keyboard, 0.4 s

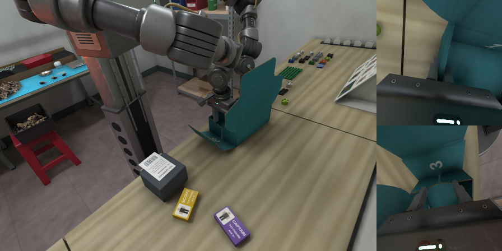R 76 507 630, 1 100 0, -62 1 78, 63. L 254 560 772, 26 91 -31, -76 0 -65, 9. Base. Camera 596, -8 62 78, 99 12 0

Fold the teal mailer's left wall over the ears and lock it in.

L> f19 s1
